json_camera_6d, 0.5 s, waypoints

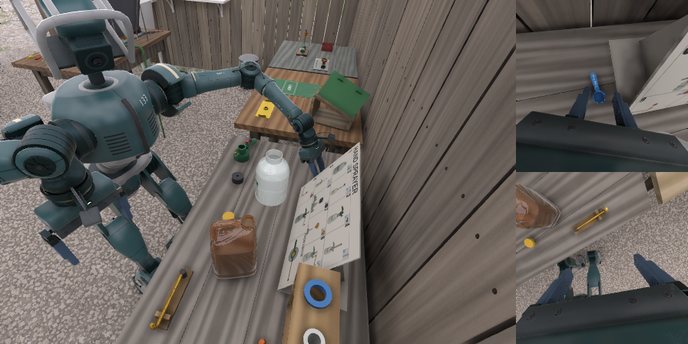R -311 124 516, -3 74 68, -51 57 -64, 110. L 240 2 1017, 37 85 37, -60 52 -61, 40. Base. Camera 746, 3 -74 -68
{"right": {"position": [-0.311, 0.124, 0.516], "rotation": [0.857, 0.369, -0.360, -0.515, 0.568, -0.642], "gripper": 0.110}, "left": {"position": [0.240, 0.002, 1.017], "rotation": [0.711, -0.003, -0.703, -0.599, 0.521, -0.608], "gripper": 0.040}, "base": [0.000, 0.000, 0.000]}

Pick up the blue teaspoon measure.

{"right": {"position": [-0.311, 0.124, 0.516], "rotation": [0.857, 0.369, -0.360, -0.515, 0.568, -0.642], "gripper": 0.110}, "left": {"position": [0.240, 0.040, 1.051], "rotation": [0.716, -0.008, -0.698, -0.591, 0.525, -0.612], "gripper": 0.040}, "base": [0.000, 0.000, 0.000]}
